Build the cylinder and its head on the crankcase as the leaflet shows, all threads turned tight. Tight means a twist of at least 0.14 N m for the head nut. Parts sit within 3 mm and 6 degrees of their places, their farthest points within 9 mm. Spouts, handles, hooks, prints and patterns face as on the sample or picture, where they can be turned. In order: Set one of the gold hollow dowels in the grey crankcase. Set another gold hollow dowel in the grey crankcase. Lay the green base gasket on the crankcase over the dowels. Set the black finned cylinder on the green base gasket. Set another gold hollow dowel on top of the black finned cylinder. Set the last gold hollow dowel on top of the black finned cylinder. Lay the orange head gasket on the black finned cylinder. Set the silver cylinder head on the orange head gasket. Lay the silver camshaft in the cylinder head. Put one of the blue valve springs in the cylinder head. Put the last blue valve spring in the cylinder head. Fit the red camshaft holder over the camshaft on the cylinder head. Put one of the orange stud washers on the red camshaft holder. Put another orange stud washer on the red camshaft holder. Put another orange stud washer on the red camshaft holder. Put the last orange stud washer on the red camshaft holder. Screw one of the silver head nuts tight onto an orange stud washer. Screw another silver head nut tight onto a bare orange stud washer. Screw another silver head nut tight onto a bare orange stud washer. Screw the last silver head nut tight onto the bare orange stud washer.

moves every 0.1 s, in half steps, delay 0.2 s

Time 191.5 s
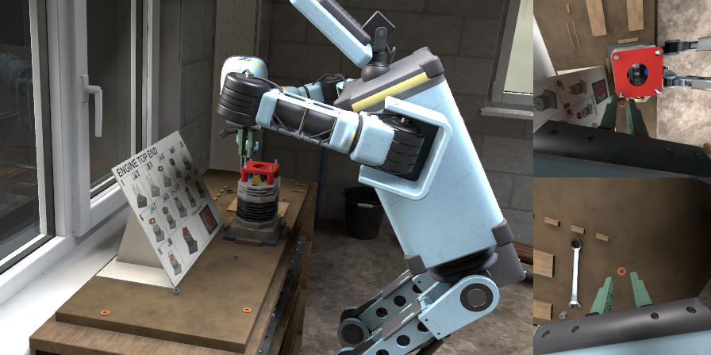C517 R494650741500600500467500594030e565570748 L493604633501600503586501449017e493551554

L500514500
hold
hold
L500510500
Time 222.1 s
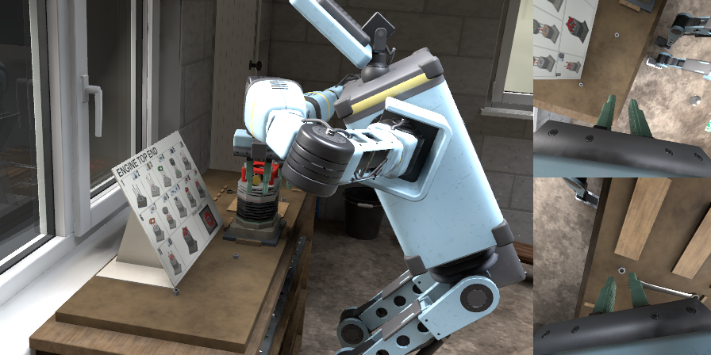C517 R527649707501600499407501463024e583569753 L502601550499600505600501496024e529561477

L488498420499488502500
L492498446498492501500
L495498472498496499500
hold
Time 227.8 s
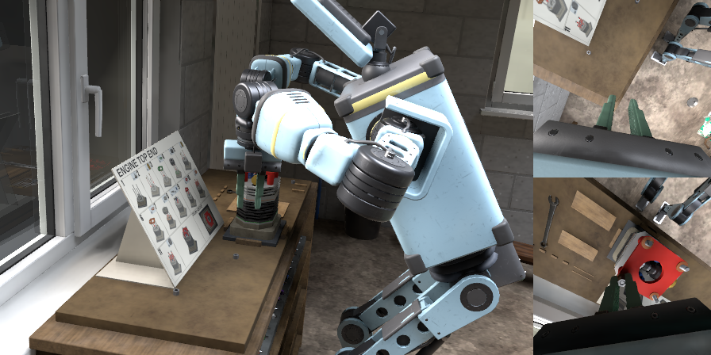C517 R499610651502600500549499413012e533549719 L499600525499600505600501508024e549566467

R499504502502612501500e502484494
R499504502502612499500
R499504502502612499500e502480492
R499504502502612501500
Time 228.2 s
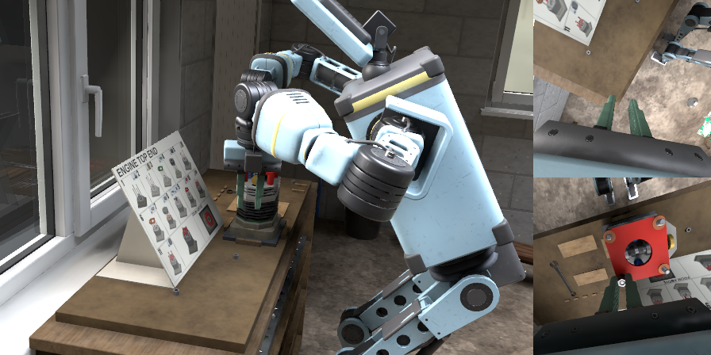C517 R499610651501600500469501405012e533545718 L499601525499600505600501508024e549565467

R499504502502612501500e502482492
R499504502502612501500
R499504502502612501500e505474491
R499504502502612499500
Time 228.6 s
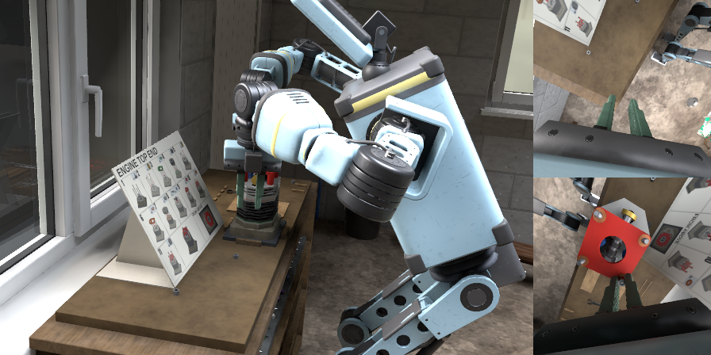C517 R499611651501600500408501460012e534541717 L499600525499600505600501508024e549565467

R499504502502612499500
R499504502502612501500e505478491
R499504502502610501500
R499504502502612499500e506474487
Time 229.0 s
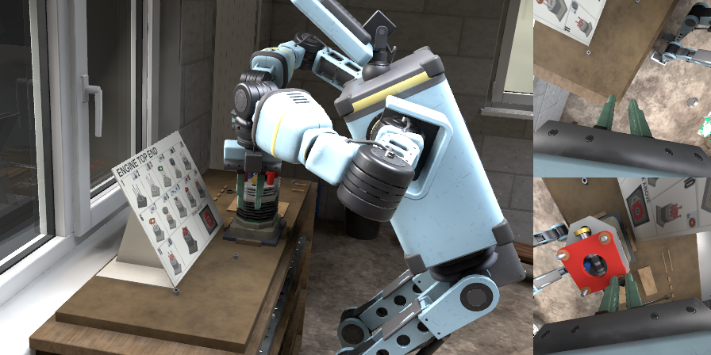C517 R499611651501600500409501541012e535537715 L499600525499600505600501508024e549565467

R501504502500612500500
R501504502502612501500e506472485
R501502502502610499500
R499502502501612498500e506470479
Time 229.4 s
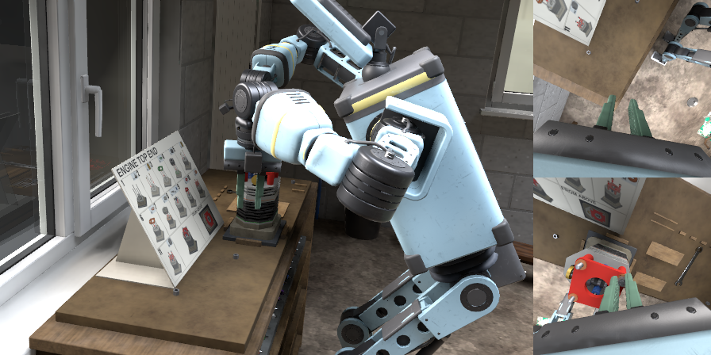C517 R499611651501600500469500595012e536531713 L499600525499600505600501508024e549566467

R499502502500612500500
R499502502502610501500
R499502502502610501500
R499502502502610501500
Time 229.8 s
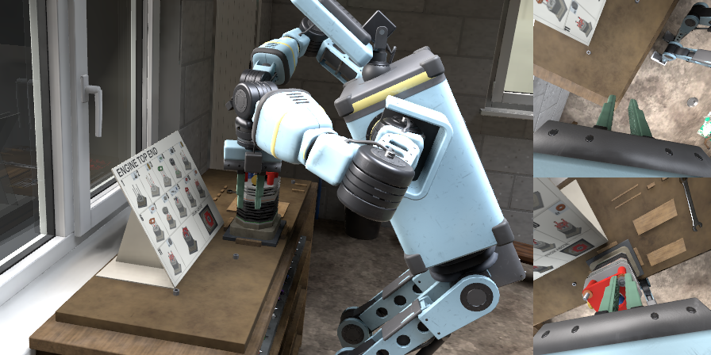C517 R499611651502600500550499587012e538525709 L499601525499600505600501508024e549565467

R499502502502600501500e502492492
R499502502502584501510e494518513
R499502502500550500500
hold
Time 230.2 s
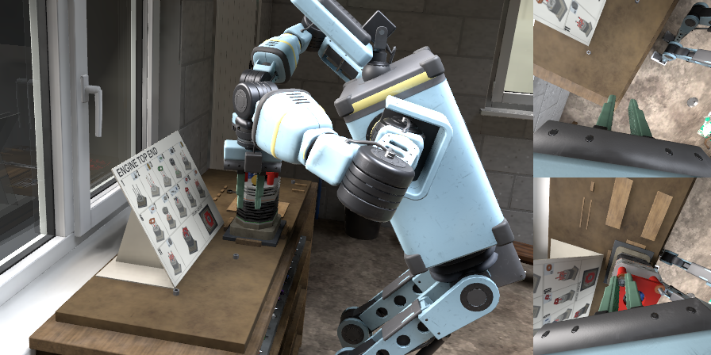C517 R499611651502600500596498527012e539521706 L499601525499600505600501508024e549565467

hold
R501500498500492500500e496512507
R501500498500452500500e485552533
R500500500500412500500e483566541
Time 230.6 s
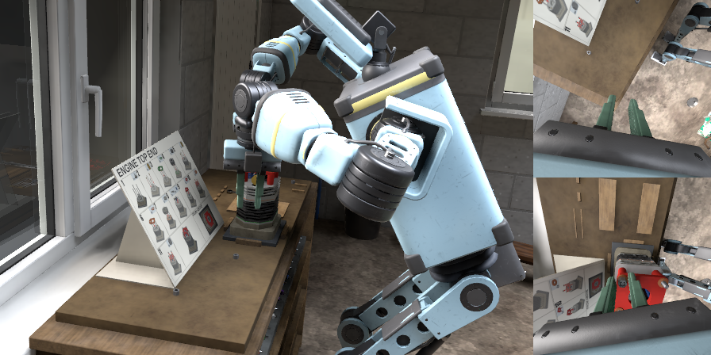C517 R499611651502600500599498513022e538523707 L499600525499600505600501508024e549566467

R499500502500394500500
R500500500500392500500
R501500498501390498500
R500500500499390498500
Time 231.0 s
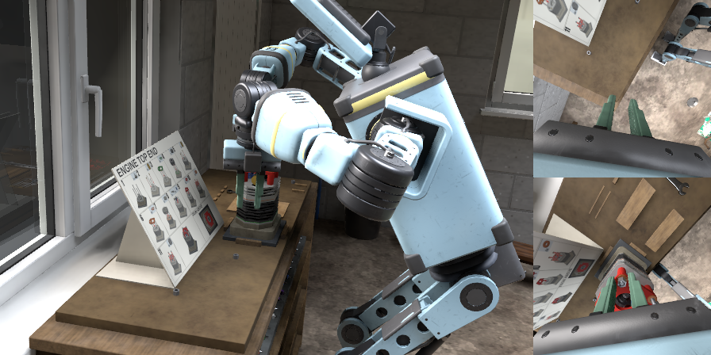C517 R499611651501600501571499571022e535533714 L499600526499600504600501508024e549566467

R500502500498390499500e497520510
R500502500498390499500
R500500500500390500500
R500500500500390500500e497516505
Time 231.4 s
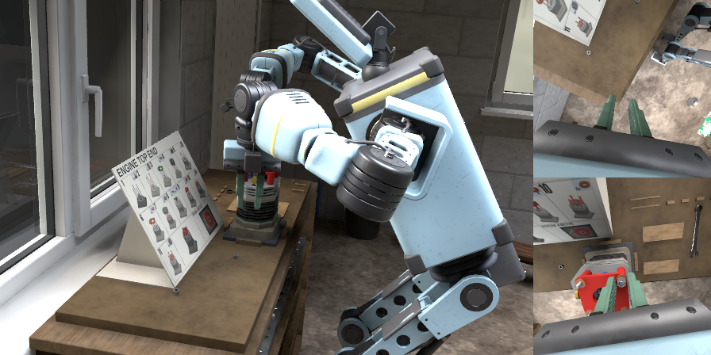C517 R499611651502600501496500600022e534539716 L499601525499600504600501508024e549566467

R500500500498390499500
R500500500498390499500
R500500500498388499500e498514506
R500500500500390500500
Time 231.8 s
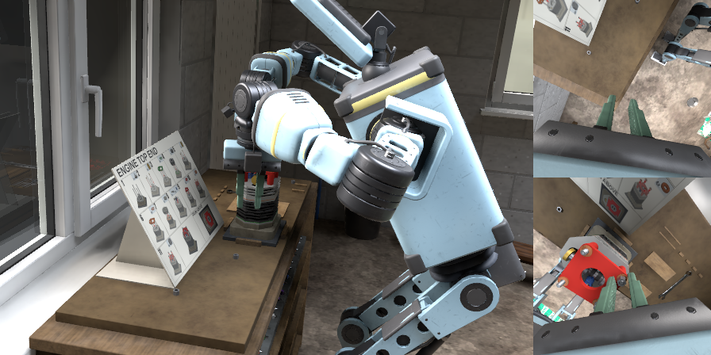C517 R499611651502600500423501564022e533543717 L499600525499600505600501508024e549565467

R500500500500390500500
R500502500498390499500
R500500500498388499500e499512504
R500500500500390500500
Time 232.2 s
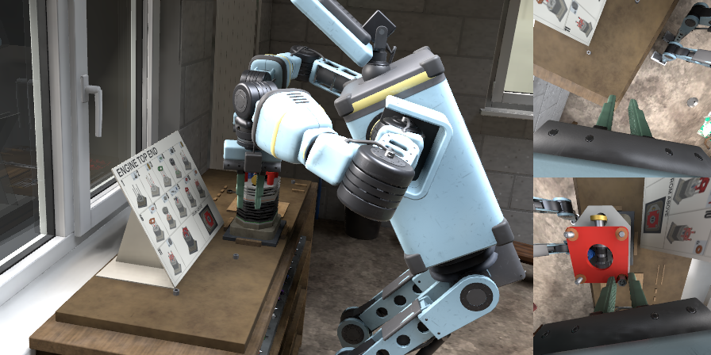C517 R499611651502600501401502486022e533547718 L499601525499600505600501508024e549565467

R500500500500390500500
R500500500500392500500
R500500500498390499500e498508499
R502500501498390499500
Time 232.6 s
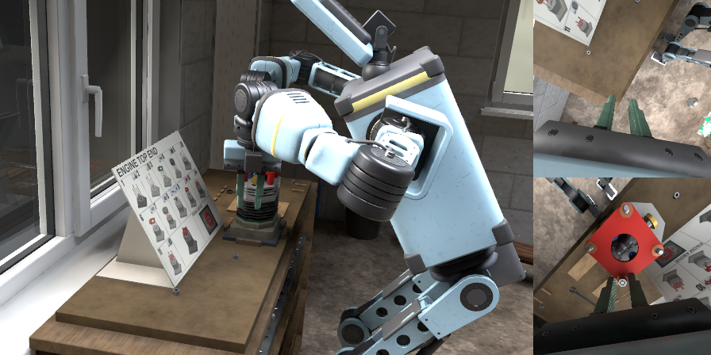C517 R499611651502600501444501417022e532550719 L499600525499600505600501508024e549565467

R500500500500390500500
R500500500500392500500
R501500498500410500500
R500502500500432500500e500500500
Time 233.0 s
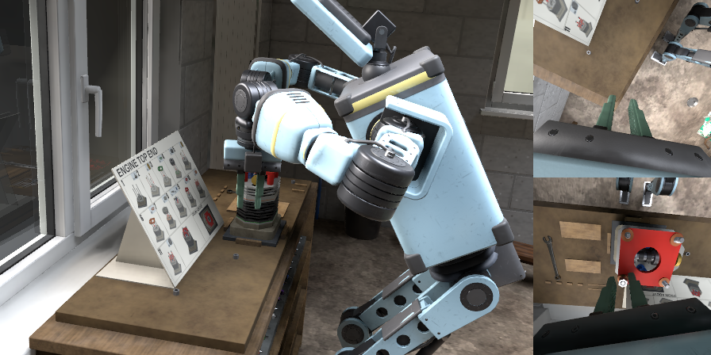C517 R499611651502600501523500403022e532553720 L499600525499600505600501508024e549565467

R500500500500464500500
R500498500500488500500
hold
R500502500500500500478
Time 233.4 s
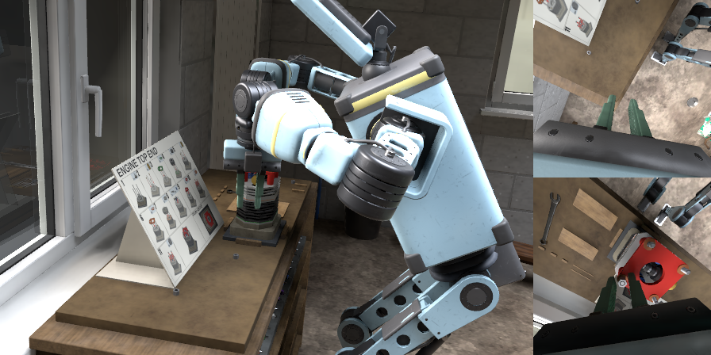C517 R499611651502600501561500421022e532554720 L499600525499600505600501508024e549565467

hold
R500500500
hold
hold
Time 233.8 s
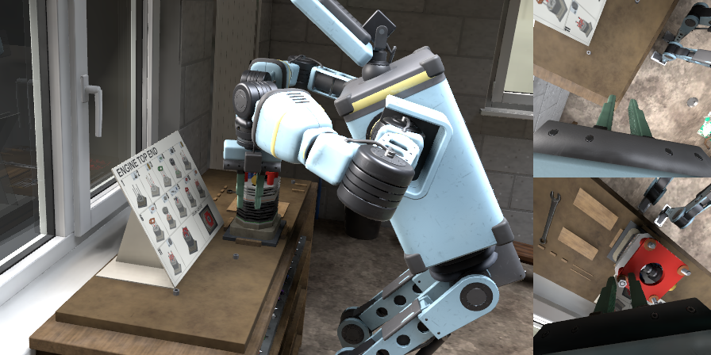C517 R499611651502600501561499421022e532554720 L499600525499600505600501508024e549565467

hold
hold
hold
R500500500500548500500
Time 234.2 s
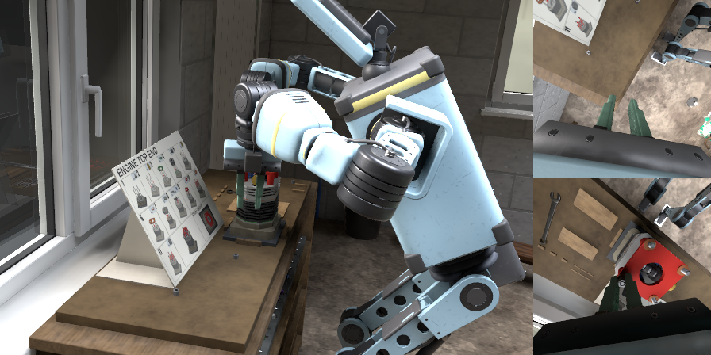C517 R499611651502600501561499421012e532554720 L499600525499600505600501508024e549565467

R500500500500594500500
R500500500500608500500
R499500502502608501500e502486499
R499500502502610501500
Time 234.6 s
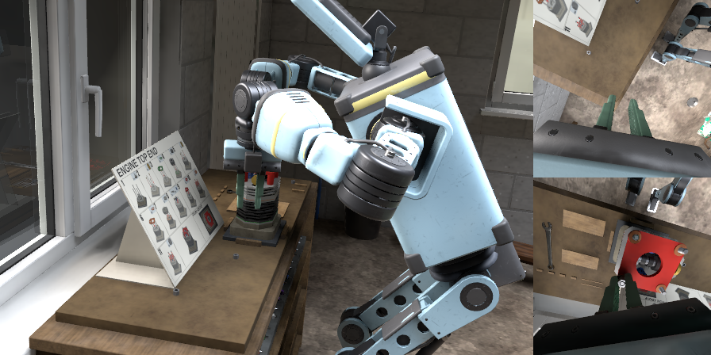C517 R499611651502600500521500402012e532554720 L499600525499600505600501508024e549565467

R499500502502610501500e503480497
R499500502502610501500
R499500502502610501500
R499500502502610501500e502486499
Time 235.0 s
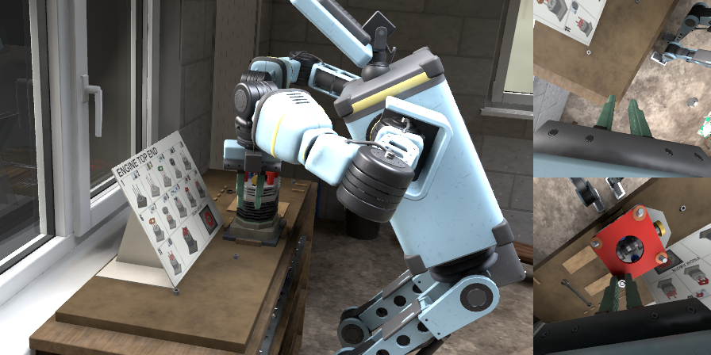C517 R499611651502600500442501419012e532551719 L499600525499600505600501508024e549566467

R499498504502610499500
R499498504502612499500e503482497
R499498504502610501500
R501498504502610501500e503480495
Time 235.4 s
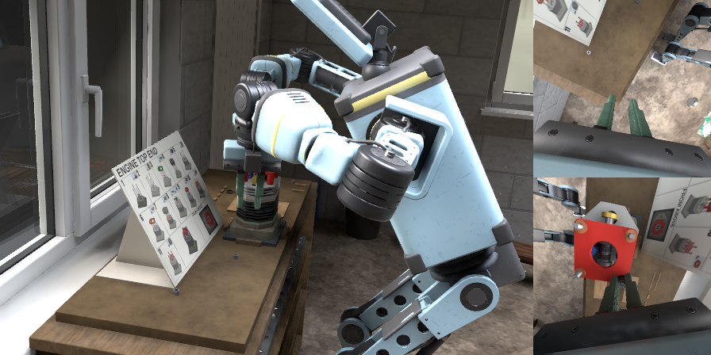C517 R499611651502600500401502489012e532548719 L499601525499600505600501508024e549565467

R501498504502610499500
R501498502502610499500e504476493
R501498502502610499500
R501498502502612499500
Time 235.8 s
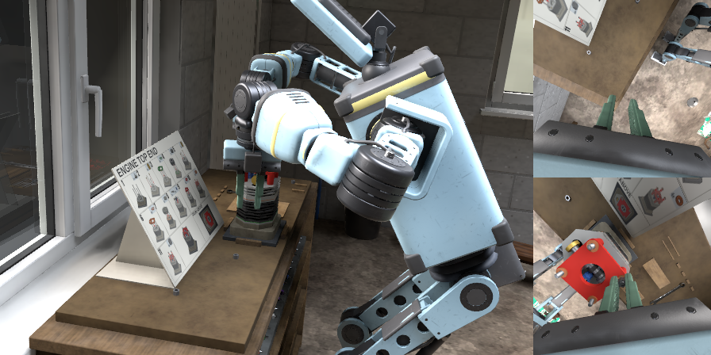C517 R499611651502600500425501566012e533545718 L499601525499600505600501508024e549565467

R501498502502610499500e504476493
R501498502502610499500
R501498502502612499500
R501498502502612501500e505474489
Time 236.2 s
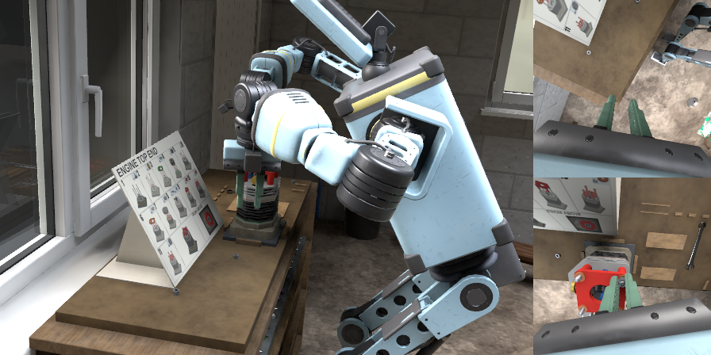C517 R499611651502600500498500600012e534540717 L498600525499600505600501508024e549565467

R502498501502610501500
R502498501502610501500
R502498501502606501500e506474487
R500498500502588499500
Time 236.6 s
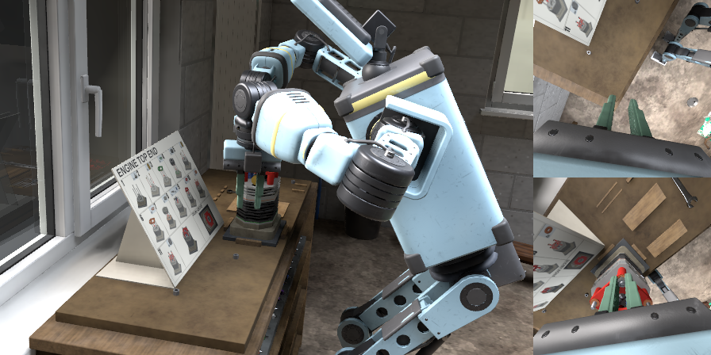C517 R499611651501600500573499568012e535535715 L499600525499600505600501508024e549565467

R500498500501566498510
R500498500500538500500
hold
hold
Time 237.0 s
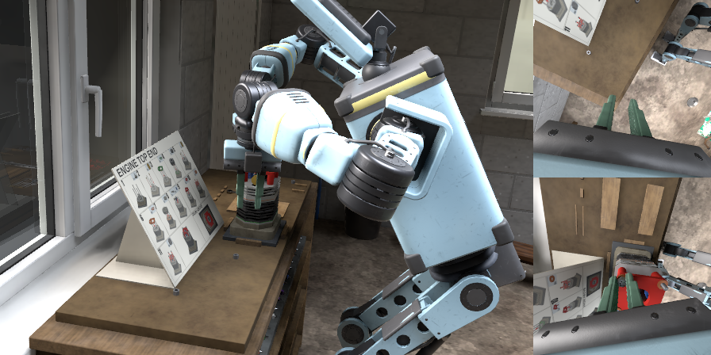C517 R499611651502600500599498515021e536531713 L499600525499600505600501508024e549565467

R500500500500492500500
R500500500500454500500
R500500500500412500500e496516507
R500500500500394500500
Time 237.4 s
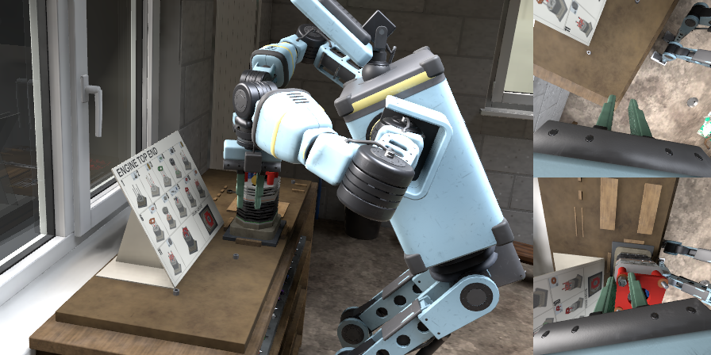C517 R499611651501600500598499520022e536531713 L499600525499600505600501508024e549565467

R500500500500390500500
R500500500500390500500
R500500500501388498500e495520509
R500500500499390498500
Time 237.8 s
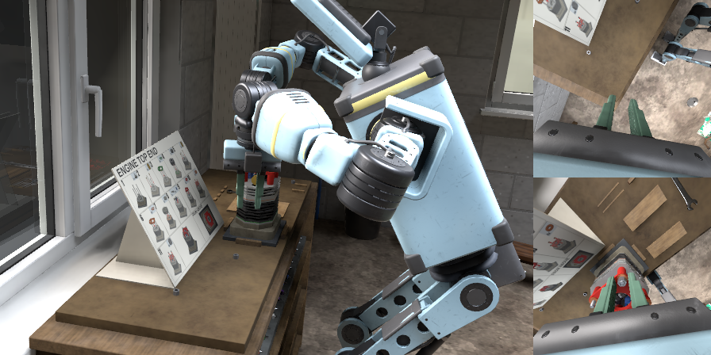C517 R499611651501600501555499584022e535536715 L499600525499600505600501508024e549565467

R500500500498390499500
R500502500498388499500e498518508
R500500500500390500500
R500500500500390500500
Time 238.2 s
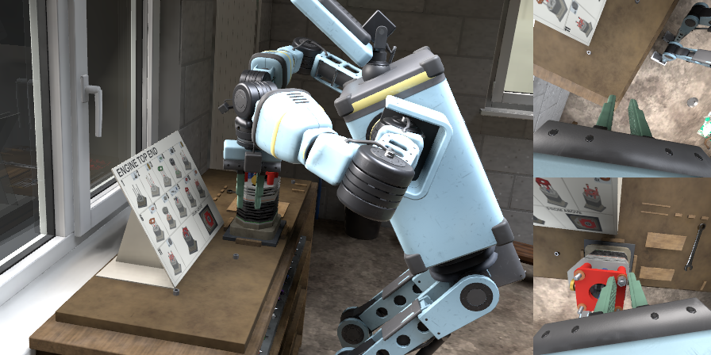C517 R499611651502600500475500597022e534541717 L499601525499600505600501508024e549565467

R500500500498390499500e498514506
R500500500498390499500
R500500500500390500500
R500502500500390500500
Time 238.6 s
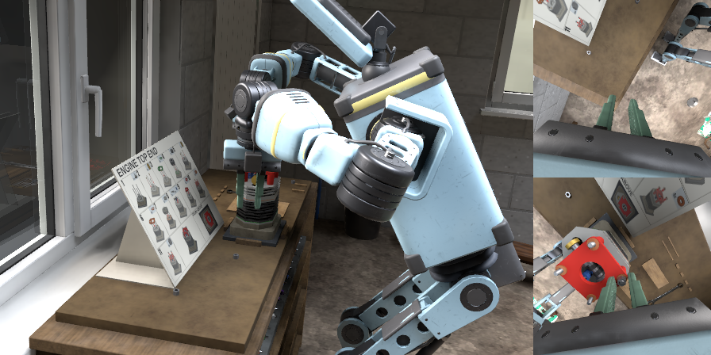C517 R499611651502600500411502546022e533544718 L499600525499600505600501508024e549566467

R500500500498390499500e499512504
R500500500498390499500
R500500500498390499500
R500500500500390500500
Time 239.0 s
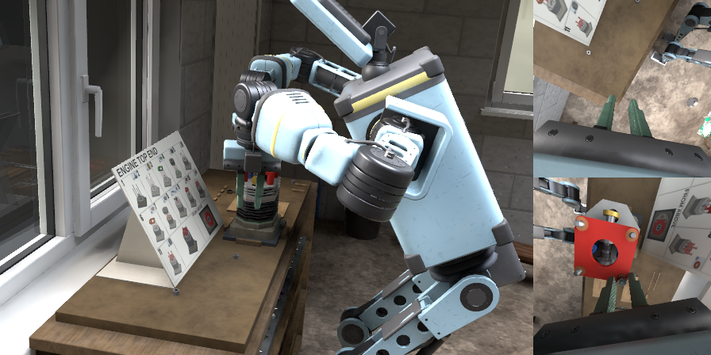C517 R499611651502600501406502466022e532548719 L499600525499600505600501508024e549565467

R500500500500390500500e498512501
R500500500500388500500
R500500500498390499500
R502502501498390499500e499510502
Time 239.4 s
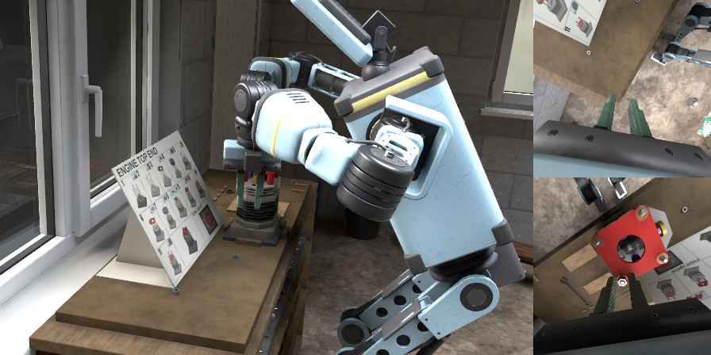C517 R499611651502600501463501407022e532551719 L499600525499600505600501508024e549565467

R500500500500392500500
R500500500500410500500
R500500500500434500500
R500500500500464500500
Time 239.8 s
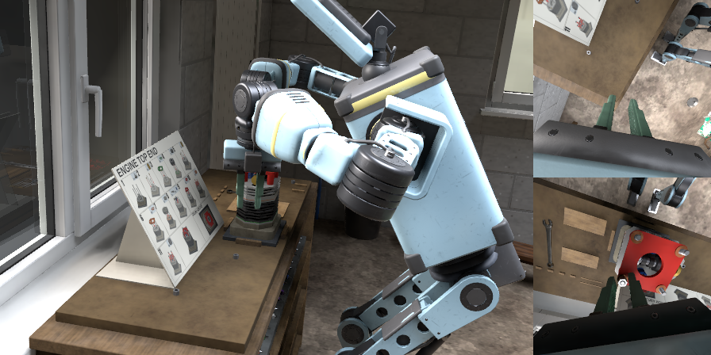C517 R499611651502600500541500409022e532554720 L499600525499600505600501508024e549565467

hold
hold
R500500500500500500478
hold
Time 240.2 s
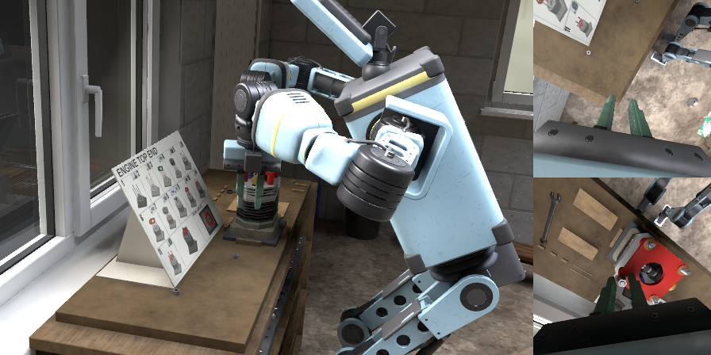C517 R499611651502600501561499421022e531555720 L499600525499600505600501508024e549565467

hold
hold
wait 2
R500500500500548500500e502492501
R500500500500594500500
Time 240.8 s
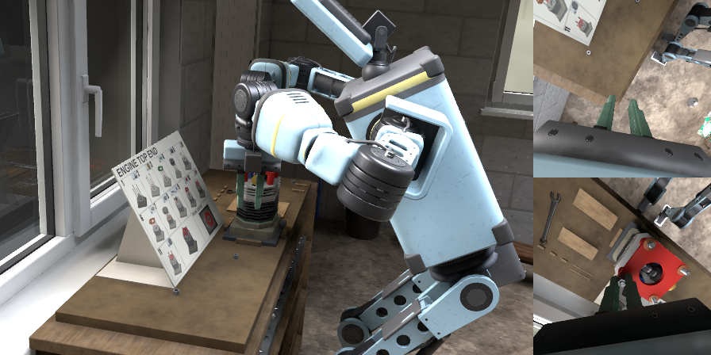C517 R499611651502600501561499421012e531555720 L499600525499600505600501508024e549565467

R500500500502608501500e501484496
R499500502502608501500
R499500502502610501500
R499500502502612501500e501486496
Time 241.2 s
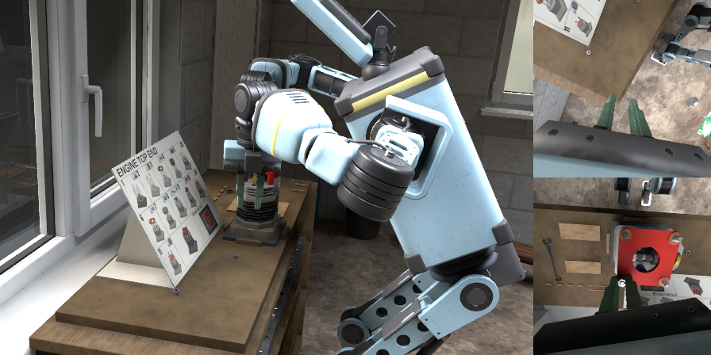C517 R499611651502600500501500400012e532553719 L499601525499600504600501508024e549565467

R499500502502612501500
R499500502502610501500e503480497
R499500502502610501500
R499500502502610499500
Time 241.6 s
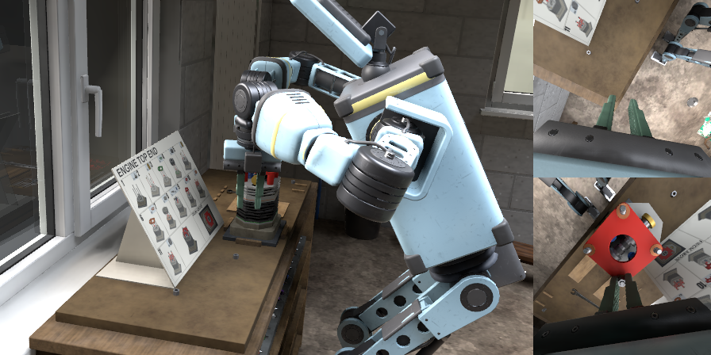C517 R499611651502600500426501433012e532551719 L499600525499600505600501508024e549566467

R499498502502610499500e502482494
R499498502502610501500
R501498502502610501500
R501498502502612501500e503480495
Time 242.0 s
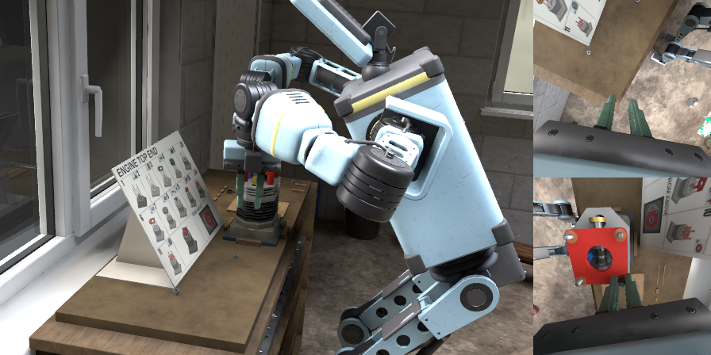C517 R499611651502600500400502509012e533547718 L499600525499600505600501508024e549566467

R501498502502610499500
R501498502502610499500e504476493
R501498502502610499500
R501498502502610499500
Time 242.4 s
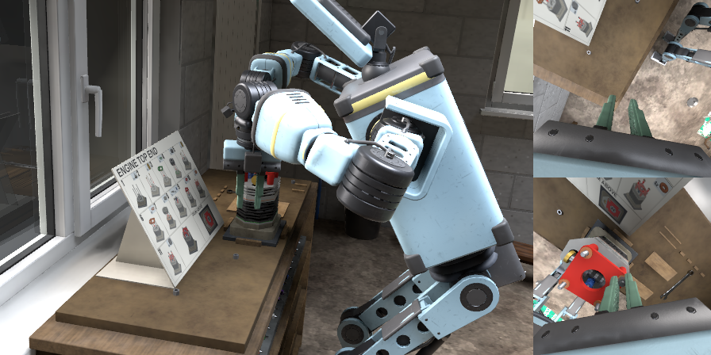C517 R499611651502600500440501580012e533544718 L499601525499600505600501508024e549566467

R501498502502610501500e505476491
R501498502502610501500
R501498502502610499500
R501498502502610499500e503476488
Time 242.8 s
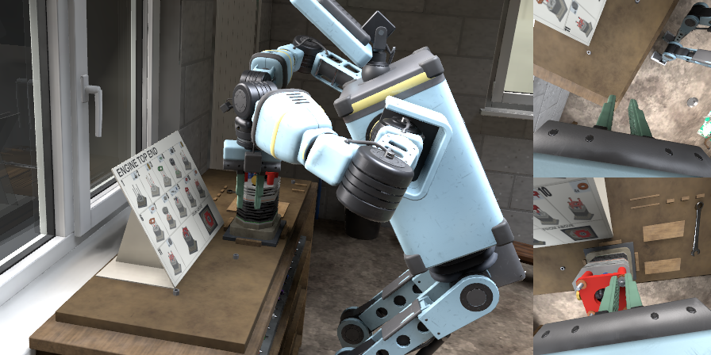C517 R499611651501600500519500598012e534539716 L499601525499600505600501508024e549566467

R502498501502610501500
R500498500502606501500
R500498500502588501500e506474487
R500498500502566501510
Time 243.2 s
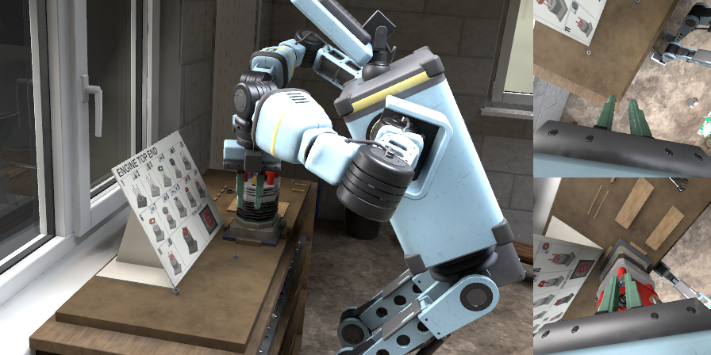C517 R499611651501600500586499552012e535535715 L499600525499600505600501508024e549565467

R500498500501538498500
hold
hold
R500500500502492501500
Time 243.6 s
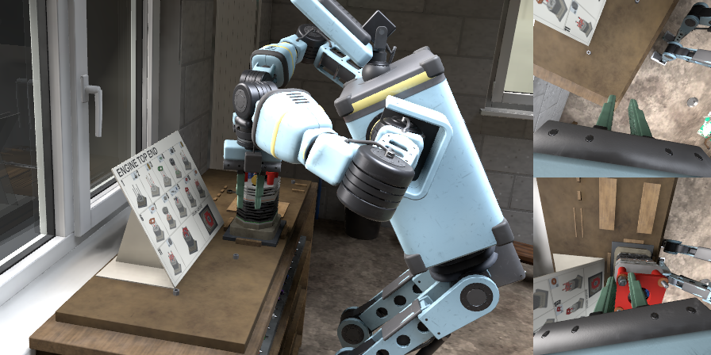C517 R499611651502600500599498513022e536531713 L499600525499600505600501508024e549565467

R500500500500454500500
R502500501500412500500
R499500502500394500500
R500500500498390499500e495520509
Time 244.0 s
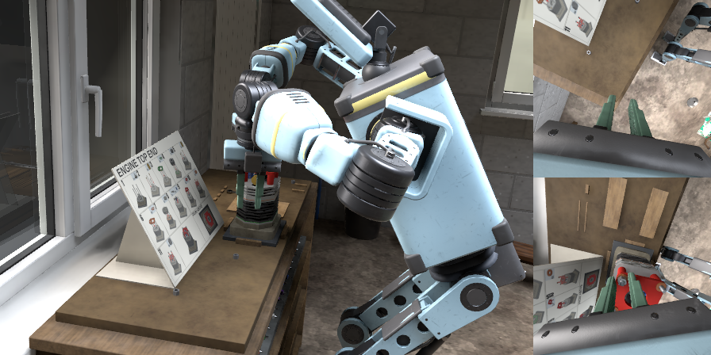C517 R499611651502600500593498536022e536532713 L499600525499600505600501508024e549565467

R500500500498390499500
R500500500500390500500
R500502500500390500500
R500500500498390499500e498518508
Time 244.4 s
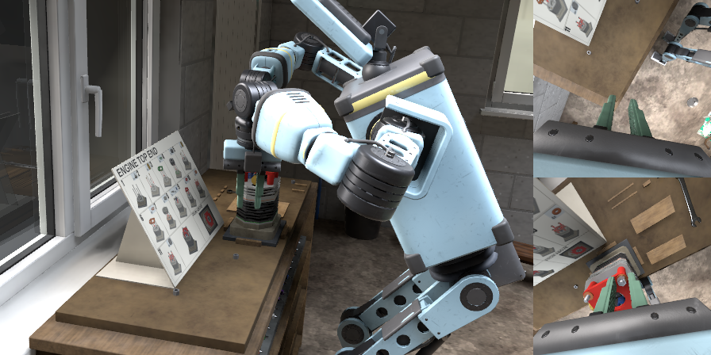C517 R499611651502600500536499593022e535537715 L499600525499600505600501508024e549565467

R500500500498390499500
R500500500500390500500
R500500500500390500500e497518505
R500500500498388499500
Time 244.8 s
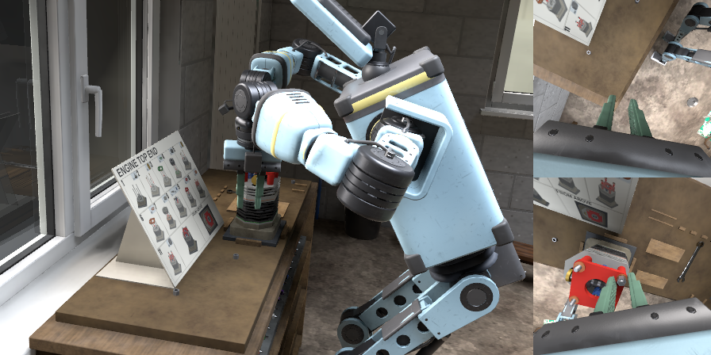C517 R499611651502600500456500590022e534542717 L499600525499600505600501508024e549566467

R500500500498390499500e497516503
R500500500500390500500
R500500500500390500500
R500500500498390499500e498512501
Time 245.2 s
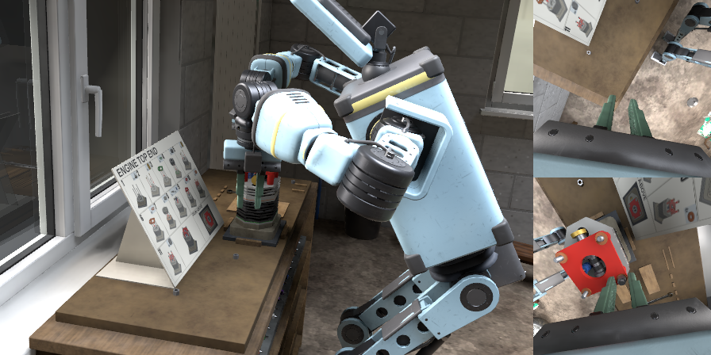C517 R499611651502600501404501527022e533546718 L499600525499600505600501508024e549566467

R500500500498390499500
R500500500500390500500
R500502500500390500500
R500500500498398499500e499508502
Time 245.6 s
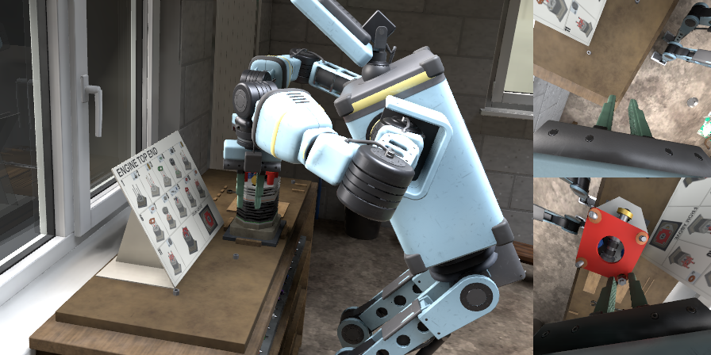C517 R499611651502600500415502447022e532549719 L499600525499600505600501508024e549565467

R500500500500434500500
R500500500500474500500
hold
R500500500
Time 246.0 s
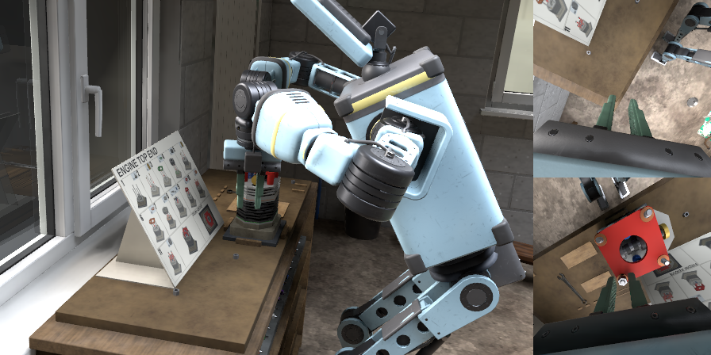C517 R499611651501600501461501408022e532551719 L499600525499600505600501508024e549565467

R500500500500500500478
hold
hold
hold
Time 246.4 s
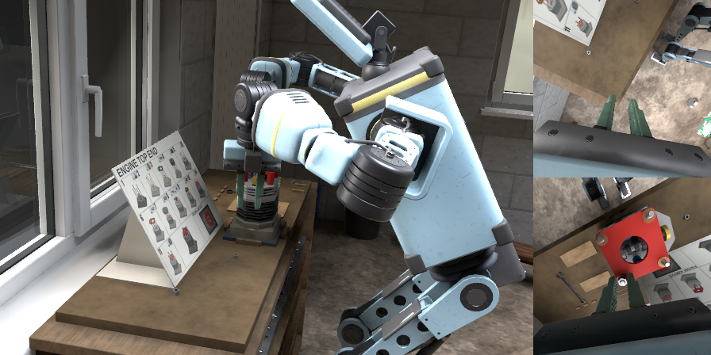C517 R499611651502600500462501408013e532551719 L499600525499600505600501508024e549565467

hold
hold
R502500501500546500500
R502500501502592501500
R502500501502610501500e501486496
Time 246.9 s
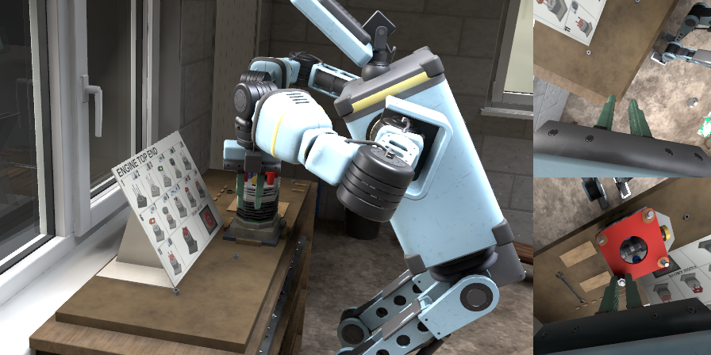C517 R499611651502600500458501409012e532551719 L499600525499600505600501508024e549565467

R500500500502610501500
R499500502502612501500e503482497
R499500502500612500500
R499500502500610500500e503484497
